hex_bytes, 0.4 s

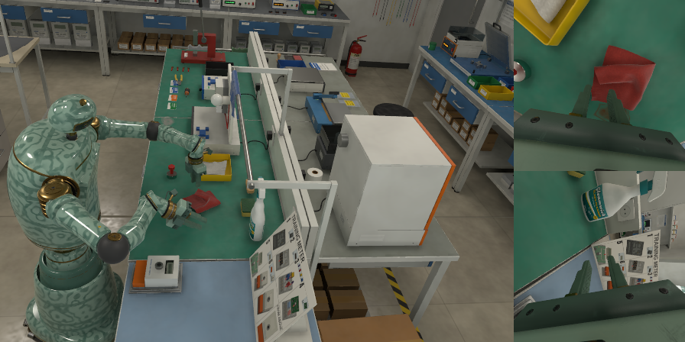R -106 1138 1215, 86 50 10, 50 -87 4, 30. L -167 1222 1578, 1 100 2, 60 1 -80, 30. Base. Camera 2107, 6 58 81, 100 -9 0

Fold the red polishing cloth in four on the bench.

800800800800800800B9E83E80084C7F2803B15BB0800800800
